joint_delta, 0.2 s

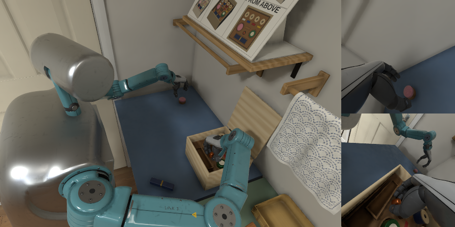R joints 86 32 -75 79 103 -68 -50, 564 -96 91, 0 0 -100, 0 100 0, 23, tips 14 28 124, 21 65 125, 4 66 125. L joints 55 38 -28 95 22 -82 41, 651 346 108, 13 5 -99, -94 -32 -14, 61, tips 15 -9 124, 21 -85 125, 4 -85 125. Torso joints 209. Base. Camera 164 -501 807, 33 67 -67, 90 -43 2

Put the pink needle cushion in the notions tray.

R501500500500500499501501t500500500i500501500m500500500 L500500500500500500500501t500500500i500500500m500500500 B500500500
